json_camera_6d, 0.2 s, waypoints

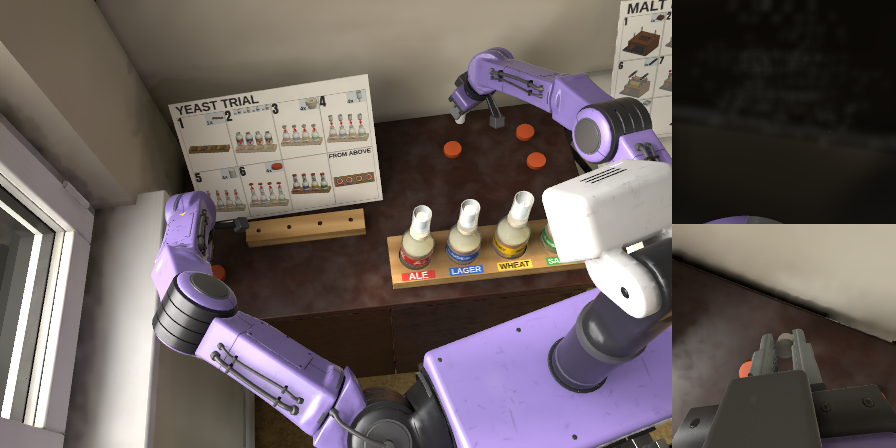R 294 -270 1387, -9 20 98, 82 -55 19, 21. L -281 79 1267, -7 47 88, -7 -88 47, 64. Base. Camera 1193, -11 -46 -88
{"right": {"position": [0.294, -0.270, 1.387], "rotation": [-0.571, -0.813, 0.111, 0.815, -0.547, 0.188], "gripper": 0.021}, "left": {"position": [-0.281, 0.079, 1.267], "rotation": [-0.995, 0.030, -0.091, -0.069, -0.881, 0.468], "gripper": 0.064}, "base": [0.000, 0.000, 0.000]}

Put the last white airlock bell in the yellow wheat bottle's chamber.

{"right": {"position": [0.297, -0.258, 1.360], "rotation": [-0.661, -0.745, 0.087, 0.740, -0.628, 0.240], "gripper": 0.000}, "left": {"position": [-0.281, 0.079, 1.266], "rotation": [-0.995, 0.030, -0.091, -0.069, -0.881, 0.468], "gripper": 0.064}, "base": [0.000, 0.000, 0.000]}
